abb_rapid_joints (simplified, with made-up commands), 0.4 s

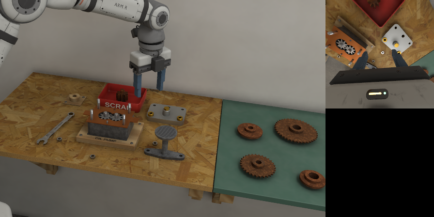R joints 29 31 82 0 68 -85, 579 -284 122, -1 0 -100, 84 -55 -1, 68. Torso joints 358. Camera -359 -632 685, 81 26 -53, 34 -94 6
MoveAbsJ [28.7,30.8,81.8,-0.1,67.9,-85.5], v10, fine, tool0;
g_MoveTo 68.2;
Set_torso [357.6];

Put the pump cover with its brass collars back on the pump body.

MoveAbsJ [29.1,43.4,66.9,0.0,69.7,-123.0], v300, fine, tool0;
g_MoveTo 100.7;
